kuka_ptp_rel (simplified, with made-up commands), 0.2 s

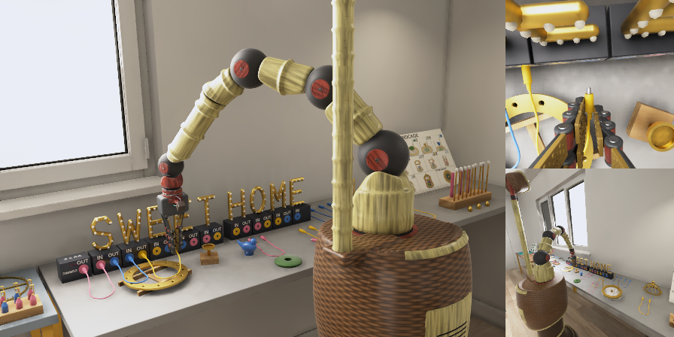R joints -31 41 25 75 -3 36 36, 619 338 65, 6 -1 -100, -4 -100 0, 10. Torso joints 244. Base. Camera -821 927 671, 83 -52 -22, -54 -84 -3

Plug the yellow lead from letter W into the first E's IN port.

PTP_REL {A1 -0.92, A2 4.02, A3 -1.89, A4 -4.73, A5 0.61, A6 2.63, A7 -1.45}
GRIP(0.2)
